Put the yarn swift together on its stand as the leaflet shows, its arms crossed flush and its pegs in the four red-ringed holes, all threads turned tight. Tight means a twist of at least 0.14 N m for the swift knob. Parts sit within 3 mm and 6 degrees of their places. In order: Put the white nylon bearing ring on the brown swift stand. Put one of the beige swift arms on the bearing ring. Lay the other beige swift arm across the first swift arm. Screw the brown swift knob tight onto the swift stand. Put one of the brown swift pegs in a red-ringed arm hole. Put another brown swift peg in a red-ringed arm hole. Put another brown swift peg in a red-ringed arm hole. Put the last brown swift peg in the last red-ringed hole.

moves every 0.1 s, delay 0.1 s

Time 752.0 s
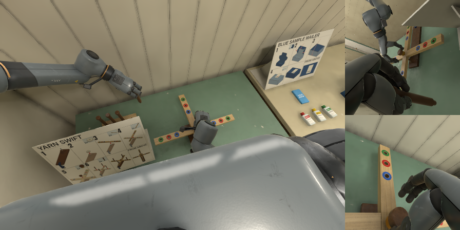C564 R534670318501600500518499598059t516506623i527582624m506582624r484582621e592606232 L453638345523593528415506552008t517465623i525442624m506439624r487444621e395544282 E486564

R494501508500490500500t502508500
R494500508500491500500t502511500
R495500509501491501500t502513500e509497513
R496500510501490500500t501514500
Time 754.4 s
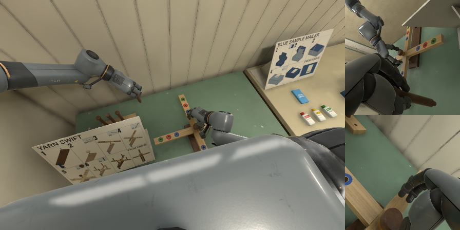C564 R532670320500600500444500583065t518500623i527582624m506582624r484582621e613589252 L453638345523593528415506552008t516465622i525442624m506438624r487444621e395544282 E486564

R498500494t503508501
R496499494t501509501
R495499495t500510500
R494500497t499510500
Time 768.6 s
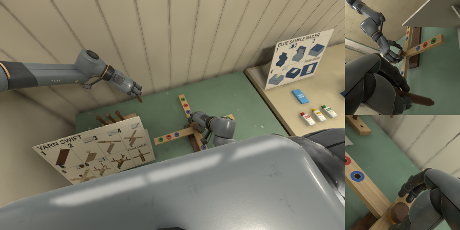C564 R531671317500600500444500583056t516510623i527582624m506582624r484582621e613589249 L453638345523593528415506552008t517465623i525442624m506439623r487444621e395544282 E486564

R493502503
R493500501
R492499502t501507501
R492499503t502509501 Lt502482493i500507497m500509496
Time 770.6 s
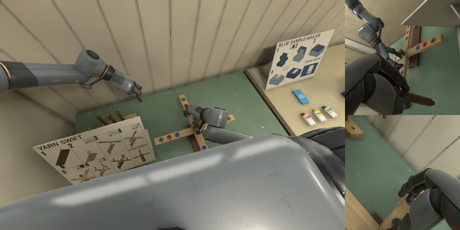C564 R529670325500600500445500583042t515523623i527582624m506582624r484582621e611593255 L453638345524593528415506552008t517465623i525442624m506438624r487444621e396544281 E486564

R516500510t496477499
R518499501t500482499
R519498489t505501500 L499499499
R514499478t506508501 L498500499
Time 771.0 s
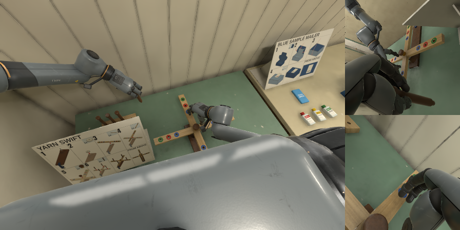C564 R535670326500600500444500583063t512502623i527582624m506582624r484582621e614588254 L453638345523593528415506552008t517465623i525442624m506438624r487444621e395544281 E486564

R505499473t504509501
R495500473 L499500499
R488500477t501503500
R490500486
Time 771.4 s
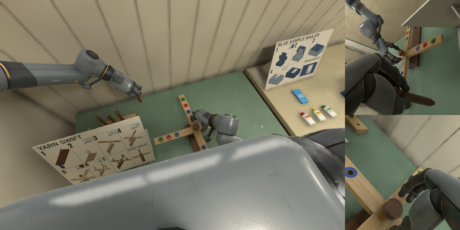C564 R535670315500600500444500583054t516511623i527582624m506582624r484582621e614587246 L452638345523593528415506552008t517465623i525442624m506438624r487444621e395544282 E486564

R496500495
L501500501
hold
R501500500
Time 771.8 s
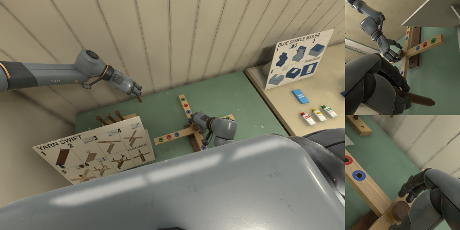C564 R534670314500600500444500583053t517512623i527582624m506582624r484582621e614588244 L453638345523593528415506552008t517465623i525442624m506438624r487444621e395544281 E486564

hold
R497501504
R492504511e495508514
R490505513
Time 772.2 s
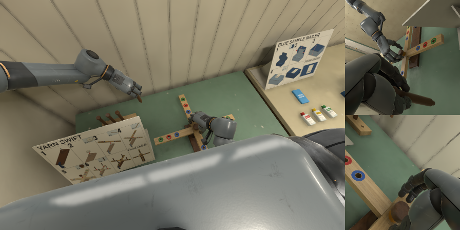C564 R532671316500600500444500583053t517512623i527582624m506582624r484582621e613589247 L453637345523593528415506552008t517465623i525442624m506438624r487444621e395544282 E486564

R492503507
R493500502
R492499500t501507500
R492498502t502509500
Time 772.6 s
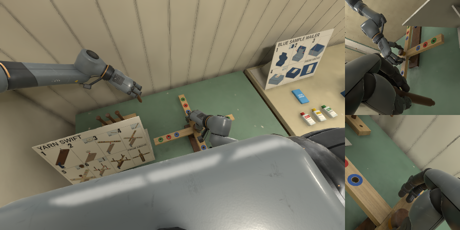C564 R530672317500600500444500583060t516505623i527582624m506582624r484582621e611591249 L453637345523593528415505552008t517465623i525442624m506438624r487444621e395544282 E486564

R492498504
R492499506t501511500
R493499508t501513501
R495499509t499515500
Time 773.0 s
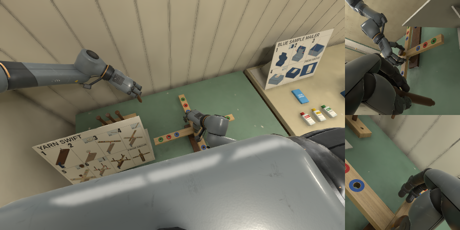C564 R527672318500600500444501583062t519504623i527582624m506582624r484582621e609594250 L453637345523593528415506552008t517465623i525442624m506438624r487444621e395544282 E486564

R495498510t498517500
R497499512t496517499
R500499513t495517499
R504500512t493511499
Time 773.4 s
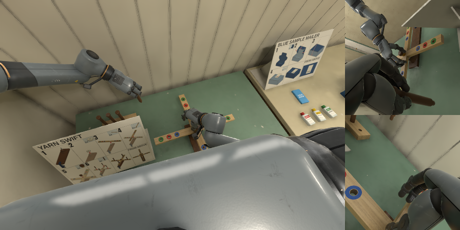C564 R525671321500600500445500583046t521519623i527582624m506582624r484582621e609595253 L453638345524593528415506552008t517465623i525442624m506438624r487444621e396544282 E486564

R505501509t493504499
R508502506t493499500 L502500500
R509503505t493495500
R510504504t493491500
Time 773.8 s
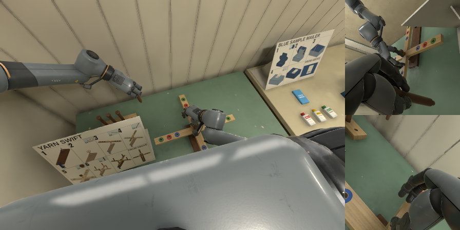C564 R526671324500600500445500583040t519525623i527582624m506582624r484582621e609595255 L453638345524593528415506552008t517465623i525442624m506438624r487444621e396545282 E486564

R511504503t493488500
R512505501t493486500 L502499501
R514505498t493483500
R515503501t493481500
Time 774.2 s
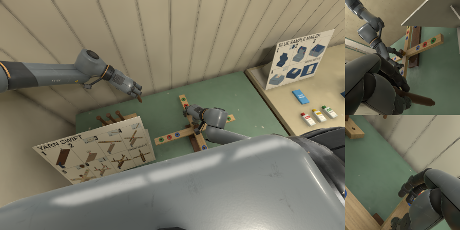C564 R528670325500600500445500583040t517525622i527582624m506582624r484582621e611593254 L453638345524593528415506552008t517465623i525442624m506438624r487444621e396544281 E486564

R516501509t494478500
R518500507t496477500
R520498495t502490500
R517499482t505504501 L499500499
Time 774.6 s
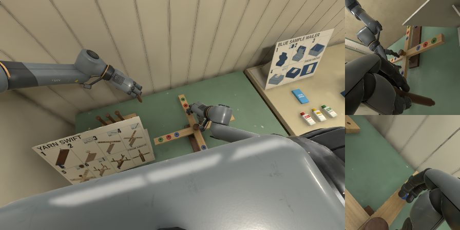C564 R534670327500600500444500583063t511502623i527582624m506582624r484582621e613589255 L453637345523593528415506552008t517465623i525442624m506438624r487444621e395544281 E486564

R510499474t505508501
R500499473t503507500 L498500499
R490500475
R489500482t501502500
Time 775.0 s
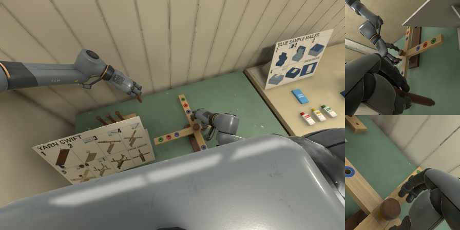C564 R535670316500600500444500583055t516511623i527582624m506582624r484582621e614587246 L453637345523593528415506552008t517465623i525442624m506438624r487444621e395544282 E486564

R494500491
hold
hold
hold
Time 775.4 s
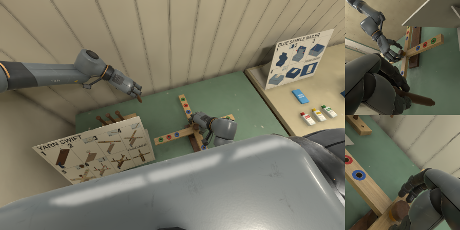C564 R534670314500600500444500583054t517512623i527582624m506582624r484582621e613588244 L453638345523593528415506552008t517465623i525442624m506438624r487444621e395544281 E486564

Rt500506500i499494500m500495500r501494500
Rt500511500i499489500m500489500r501489500
Rt500512500i499488500m500488500r501488500
Rt500510500i499489500m500489500r501489500
Rt500508500i500496500m500496500r500495500
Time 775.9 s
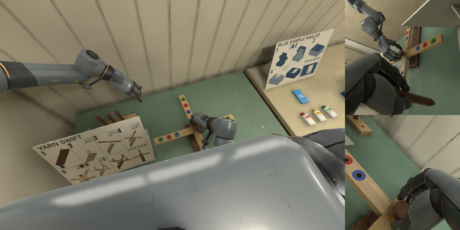C564 R534670314500600500444500583032t517522624i526570624m506571624r485570621e613588244 L453638345523593528415506552008t517465623i525442624m506438624r487444621e395544281 E486564

Rt500504499m500499500r500496500
Rt502518494i499490497m500496498
Rt503531488i499482494m500491496
R500500500500504500500t504535486i498480493m500489496
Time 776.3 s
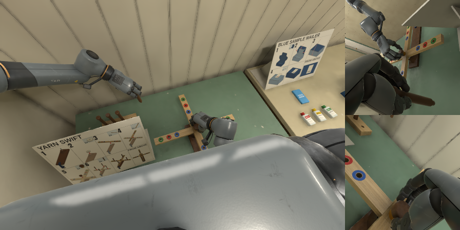C564 R534670314500600500444500583027t517525623i525569624m506569624r486565621e614588244 L453638345523593528415506552008t517465623i525442624m506438624r487444621e395544281 E486564

R500500501500522500500t504535486i498478493m500487496r500499500e480520473
R501500502500542500500r500498500
R502500503500552500500t507534487i498480493e439541448
R503500503499554499500t509532488i499482494m500488496 L500500500
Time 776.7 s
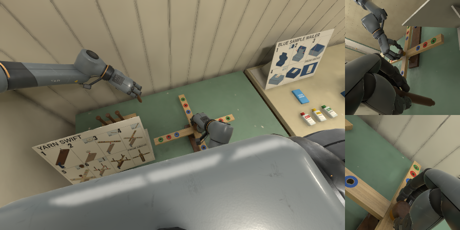C564 R533670313499600500481500598026t512526623i525567624m506570624r486563621e598600228 L453637345523593528415506552008t517465623i525442624m506438624r487444621e395544282 E486564

R504500502499554499500t510529490i499484495m500489496
R504501502499554499500t513526492i499486496m500490497e432525488
R502501501499554500500t514524493i499487496m500493498e451523513
R498501501500550500500t514522494m500498500e470521531
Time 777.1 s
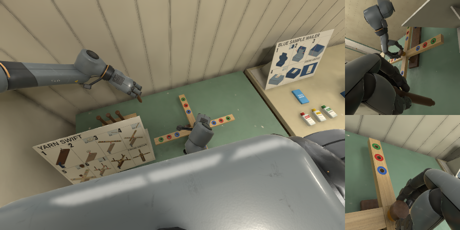C564 R534670313500600499557501582022t510526622i525567624m506563623r486563621e572612223 L453638345523593528415506552008t517465623i525442624m506438624r487444621e395545282 E486564

R496500503500531500500t514519495i499489497m500502501e485514526
R494500505500512500500t508514497i499490498m500502501e493506514
R494500507t508512497i499491498 L498501502
Ri499491498
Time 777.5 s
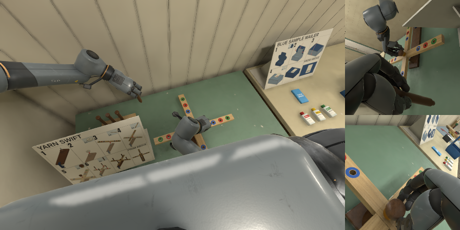C564 R535670313501600500583499555020t509529622i525567624m506563623r486563621e568615229 L453637345523593528415505552008t517465623i525442624m506438624r487444621e395544282 E486564

Rt507508499i500494499
Rt503503500i500498500
Rt501500500i500501500r500501500e504502507
Rt502499500i500501500m500502500r500502500
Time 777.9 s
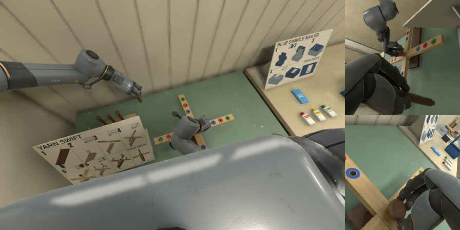C564 R534670313501600500583499555022t507527622i525568625m506563623r486563621e568615230 L453637345523593528415505552008t517465623i525442624m506438624r487444621e395544282 E486564

Rt502500500i500501500m500503500r500503500
Rt502500500i500502500m500503500r500503500
Rt504496500i501506499m500506500r499507500 L501500500
R500500501t507490501i501510500m500513501r499514500
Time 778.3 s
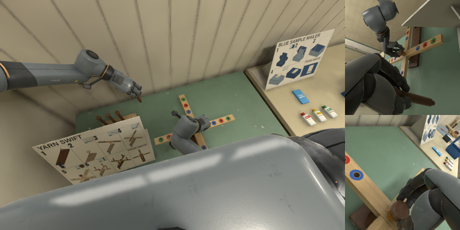C564 R534670313500600500583500555029t507524622i526570625m506567623r486566621e569615230 L453637345523593528415506552008t517465623i525442624m506438624r487444621e395544282 E486564

Rt508486501i501511500m500515501r499515500 L501500501
Rt506490501i501507500m500509501
Rt503496500r500504500
Rt501500500
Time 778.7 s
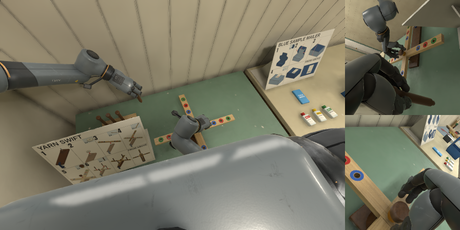C564 R534670314500600500583500556055t516511623i527582625m506582625r484582621e569615230 L453637345523593528415506552008t517465623i525442624m506438624r487444621e395544281 E486564

R500496500
R500482501 L499500499
R500470507502497499500
R503469522505491497500e511501514
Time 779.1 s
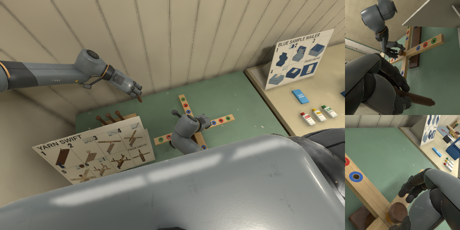C564 R534667314500600500583500556054t516511623i527582625m506582625r484582621e569615230 L453637345523593528415506552008t517465623i525442624m506438624r487444621e395544281 E486564

R505473534508486496500e518501522 L500500500
R507479538509484496500e522498522
R508484535509483497500e525495518 L507498500500498499500
R509486531509483497500 L526491496499492496500
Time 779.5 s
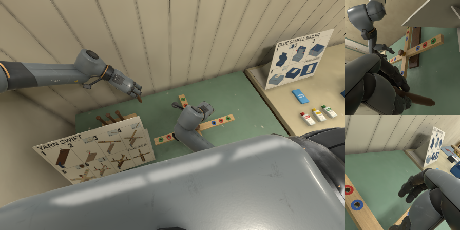C564 R536654329504599512569488571054t516511623i527582625m506582625r484582621e578614239 L453638345523593528415506552008t517465623i525442624m506438624r487444621e395544281 E486564

R510487528509482498500 L543486491499487493500
R510488526508482498500 L550486483500486492500t503480492i500509497m500511495
R511489524508482499500 L549489477500487492500t504476490i499511496m500512494
R511489524507482499500 L548492473500489493500t504473488i499513495m500513494
